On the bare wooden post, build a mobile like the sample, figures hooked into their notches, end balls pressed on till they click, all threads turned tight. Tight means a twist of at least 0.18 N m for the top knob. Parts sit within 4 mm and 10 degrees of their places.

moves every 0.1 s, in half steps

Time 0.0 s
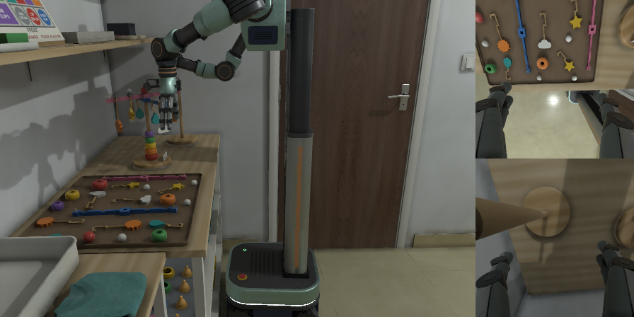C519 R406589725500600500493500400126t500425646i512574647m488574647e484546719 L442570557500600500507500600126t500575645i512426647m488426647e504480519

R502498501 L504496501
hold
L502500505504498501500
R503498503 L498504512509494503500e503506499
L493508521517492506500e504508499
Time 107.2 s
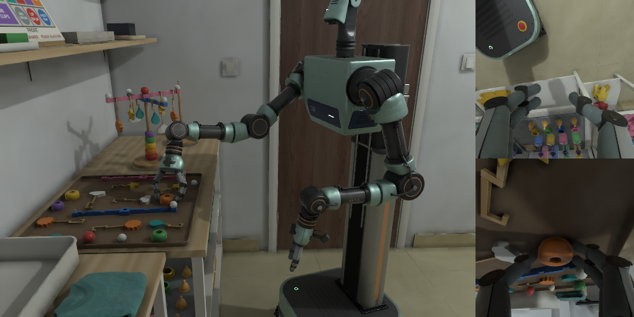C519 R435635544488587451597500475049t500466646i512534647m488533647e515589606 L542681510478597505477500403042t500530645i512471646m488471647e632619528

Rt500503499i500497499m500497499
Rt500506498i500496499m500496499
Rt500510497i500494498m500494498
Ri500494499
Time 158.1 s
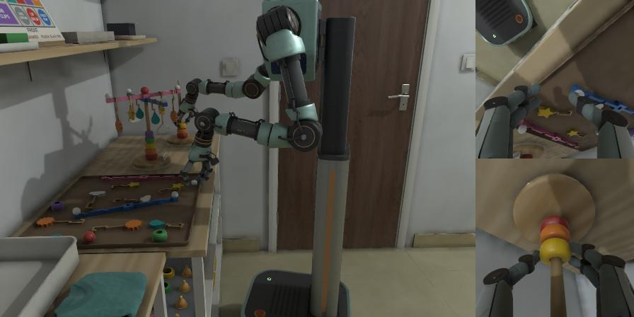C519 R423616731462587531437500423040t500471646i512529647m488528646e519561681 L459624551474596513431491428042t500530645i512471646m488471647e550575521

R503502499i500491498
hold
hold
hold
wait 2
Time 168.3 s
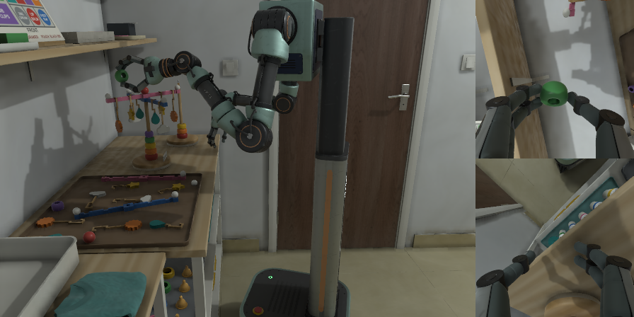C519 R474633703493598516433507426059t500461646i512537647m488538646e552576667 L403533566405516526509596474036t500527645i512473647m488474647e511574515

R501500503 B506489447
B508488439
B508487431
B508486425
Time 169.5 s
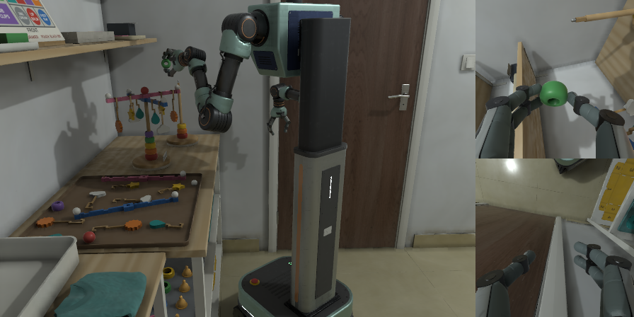C519 R557633751503599516402507479059t500461646i512537647m488538646e600576676 L420533682438516577492596473036t500527645i512473647m488474647e478574577

B505492457
B503494468
B502496479
B501499491
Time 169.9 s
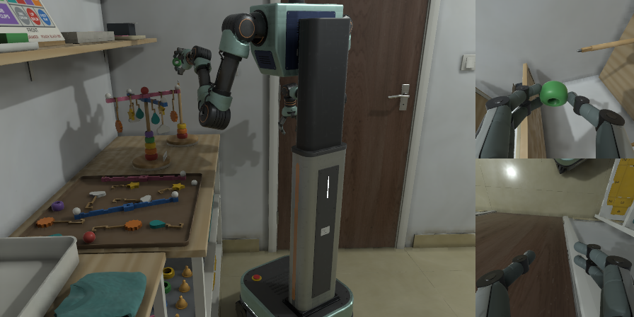C519 R571633753505599516401507487059t500461646i512537647m488538646e608576675 L428533696445516582490596474036t500527645i512473647m488474647e477574588

hold
hold
hold
hold
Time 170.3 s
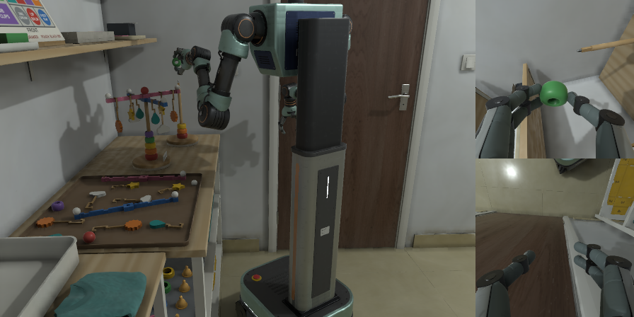C519 R570633753505599516401507487059t500461646i512537647m488538646e608576675 L428533695445516582490596474036t500527645i512473647m488474647e476574588

hold
L497508509490502503500
L486520523476504507500
L476534545455510514500
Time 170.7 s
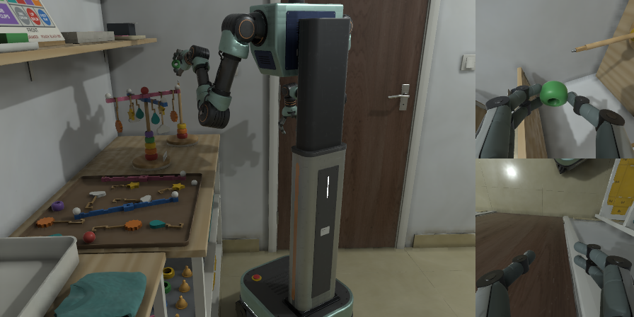C519 R570633753505599516401507487059t500461646i512537647m488538646e608576675 L426537699446524580486592463036t500527645i512473647m488474647e476574592

L471540564436518520500
L477534577428528525500
L487524580424538529500t500492498i500506499
L495514575424546529500t500491497i500507498m500506498
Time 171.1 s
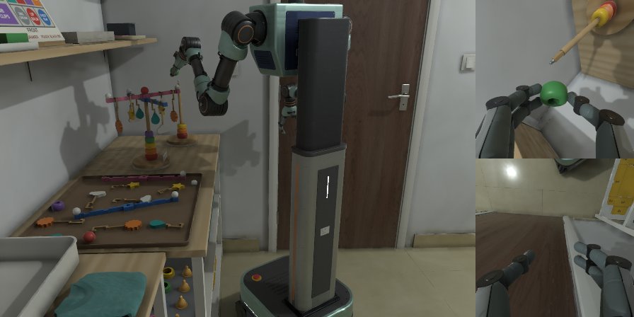C519 R570633753505599516401507487059t500461646i512537647m488538646e608576675 L421545716456556570459556429036t500526645i512473647m488474647e474569621

L502508566429550526500i500508498m500507498
L505506559432554525500
L506508551435558522500
L504514537448554516500m500507499
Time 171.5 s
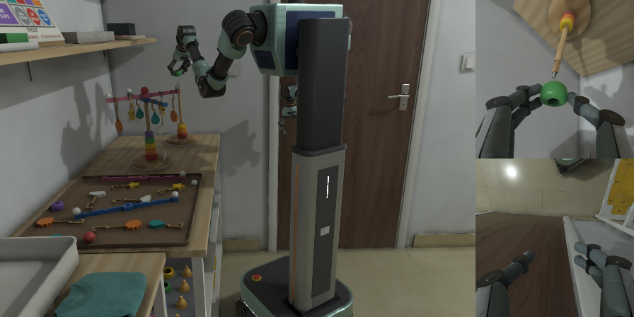C519 R570633753505599516401507487059t500461646i512537647m488538646e608576675 L422547728469580551424512436036t500526645i512473646m488474646e471554644

L504518525461544510500
L500518511475528506500t500494499i500505499m500504499
L500512500489512502500
hold
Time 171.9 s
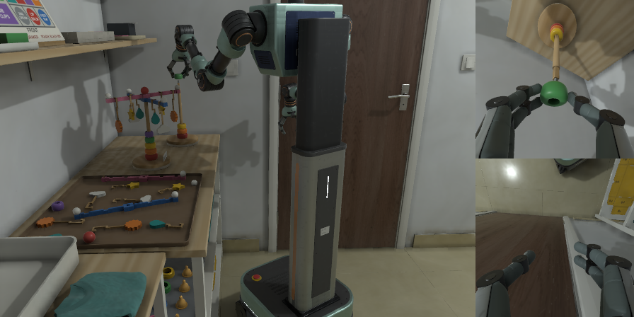C519 R570633753505599516401507487059t500461646i512537647m488538646e608576675 L423551730475587543414500449036t500527645i512473646m488474647e470548650

hold
L501498498502500501500
hold
hold
L499500497
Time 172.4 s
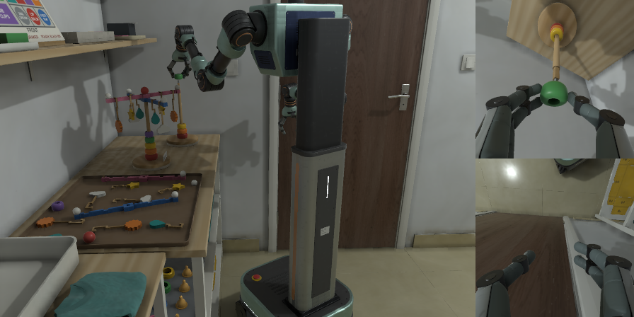C519 R570633753505599516401507487059t500461646i512537647m488538646e608576675 L423551730475587543414500449036t500527645i512473646m488474646e470548650

L499504496
L499512496
L499522496498500499500
L499534496
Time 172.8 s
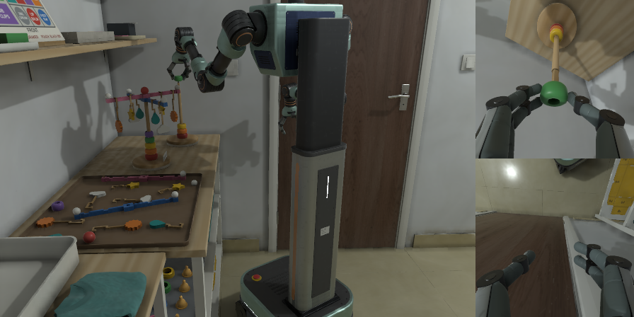C519 R570633753505599516401507487059t500461646i512537647m488538646e608576675 L422555730475587543414500449036t500527645i512473646m488474646e470550649

L499542497
L501542498
L501538496
L501538496
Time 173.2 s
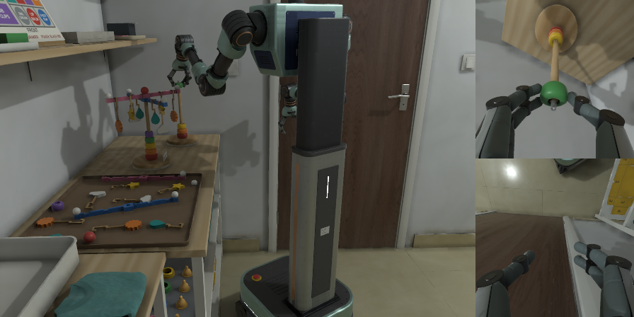C519 R570633753505599516401507487059t500461646i512537647m488538646e608576675 L422563730475587542414500449036t500527645i512473646m488474646e472553646

L501546498
L501560498
L501574498
L501582498
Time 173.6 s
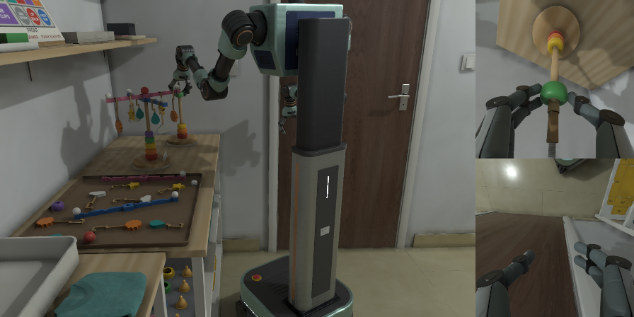C519 R570633753505599516401507487059t500461646i512537647m488538646e608576675 L422577730475587542414500449036t500527645i512473646m488474646e474558642

L501584498
L501584496
L501586496
L501580498
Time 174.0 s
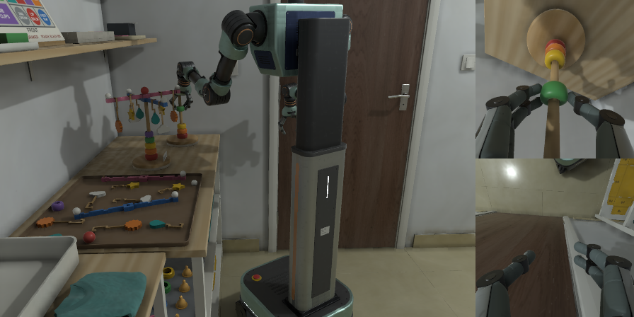C519 R570633753505599516401507487059t500461646i512537647m488538646e608576675 L422595730475587542414500449036t500527645i512473646m488474646e476562638

L501574496
L501554496
L501536496
L501520498
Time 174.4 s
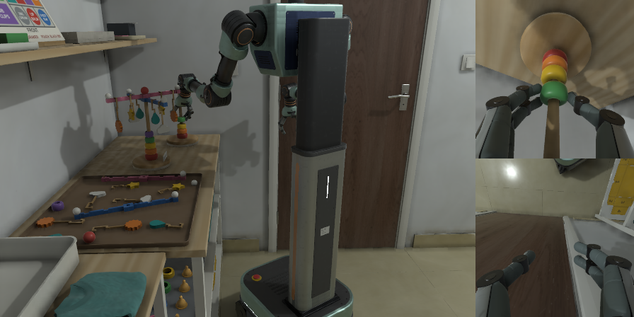C519 R570633753505599516401507487059t500461646i512537647m488538646e608576675 L422608730475587542414500449036t500527645i512473646m488474646e477563636

L501510498
L501502498
hold
hold
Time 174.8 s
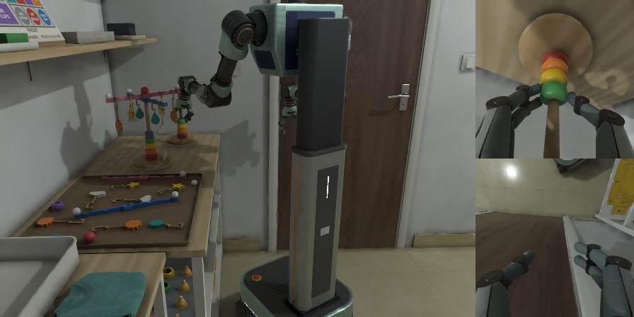C519 R570633753505599516401507487059t500461646i512537647m488538646e608576675 L422609730475587542414500449036t500527645i512473646m488474646e477563636

hold
hold
hold
L501496498
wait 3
Lt500497499i500503499m500502500
Lt500501500i500501500m500501500
Lt500502500i500498500m500498500
Lt500503500i500497500m500497500
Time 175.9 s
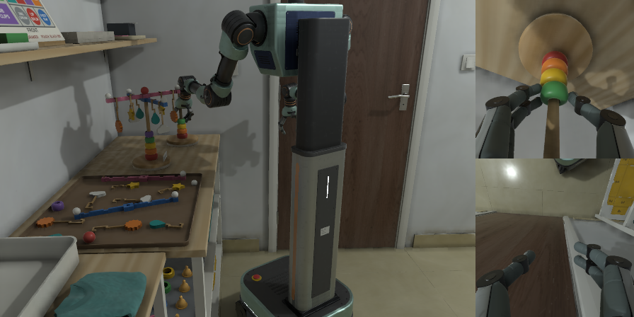C519 R570633753505599516401507487059t500461646i512537647m488538646e608576675 L422609730475587542414500449039t500529645i512472647m488474647e477563636

Lt500503500i500496500m500496500
Lt500507500i500493500m500492500
hold
hold
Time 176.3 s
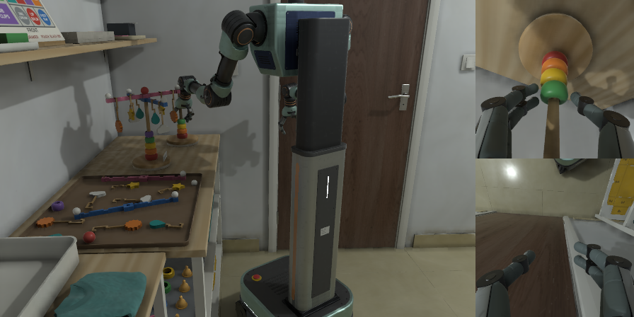C519 R570633753505599516401507487059t500461646i512537647m488538646e608576675 L422609730475587542414500449051t500534645i512466647m488467647e477563636

Lt500502500
hold
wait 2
L505488491
L510478482
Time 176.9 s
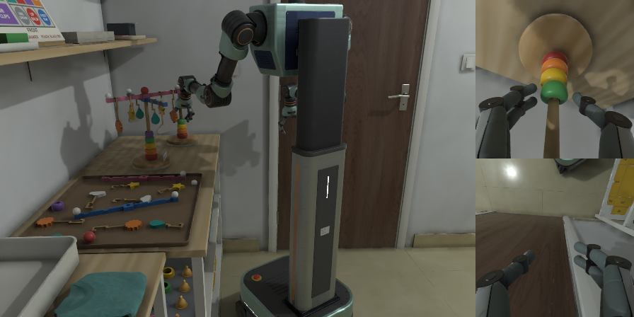C519 R570633753505599516401507487059t500461646i512537647m488538646e608576675 L422609729475587542414500449054t500536645i512465646m488465647e478564636

L519460471
L525448458501500498500
L529444447501498498500
L533454437501494496500
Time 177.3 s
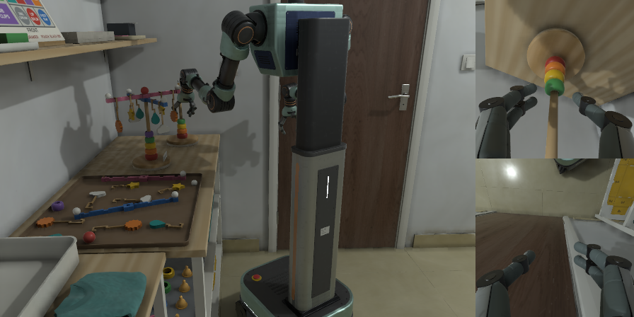C519 R570633753505599516401507487059t500461646i512537647m488538646e608576675 L427599721475587543414501449054t500536645i512465646m488465647e481568630

L538482427503486492500
L543510413505476487500
L544532403507468481500
L547540391508464477500
